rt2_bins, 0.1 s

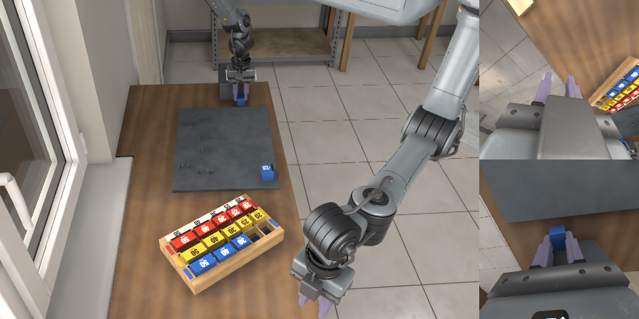R -192 -487 33, 0 0 -100, 72 -69 0, 27. L 460 214 204, 0 0 -100, 0 -100 0, 30. Base. Camera 895 374 946, -59 -46 -66, -63 78 1

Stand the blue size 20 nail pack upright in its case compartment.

0 128 128 135 128 128 128 189 128 128 128 128 128 128 173 128 128 128
